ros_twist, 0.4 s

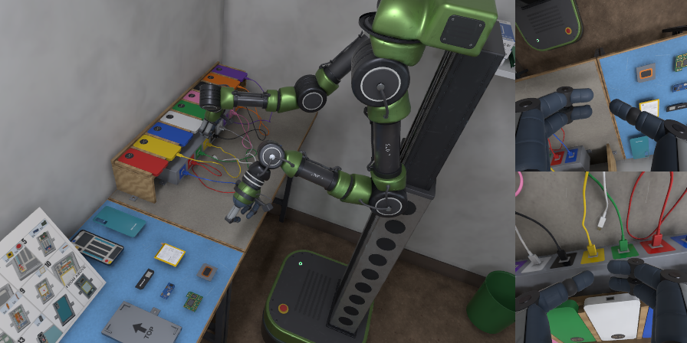R 631 -51 117, 21 -3 -98, 8 100 -1, 16, tips 0 -17 130, 12 16 130, -12 16 130. L 328 332 162, 8 1 -100, 34 94 3, 18, tips 0 18 129, 12 -17 131, -12 -17 131. Base. Camera 76 1048 1063, 22 -70 -68, -92 -37 9

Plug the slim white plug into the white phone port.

right_twist: {linear: {x: -0.025, y: 0.006, z: 0.002}, angular: {x: 0.00, y: 0.00, z: 0.00}}
right_gripper: {position: 0.016}
right_thumb: {thumb_x: 0.000, thumb_y: 0.000, thumb_z: 0.000}
right_index: {index_x: 0.000, index_y: 0.000, index_z: 0.000}
right_middle: {middle_x: 0.000, middle_y: 0.000, middle_z: 0.000}
left_twist: {linear: {x: 0.000, y: 0.000, z: 0.000}, angular: {x: 0.00, y: 0.00, z: 0.00}}
left_gripper: {position: 0.018}
left_thumb: {thumb_x: 0.000, thumb_y: 0.000, thumb_z: 0.000}
left_index: {index_x: 0.000, index_y: 0.000, index_z: 0.000}
left_middle: {middle_x: 0.000, middle_y: 0.000, middle_z: 0.000}
cmd_vel: {linear: {x: 0.000, y: 0.000}, angular: {z: 0.000}}
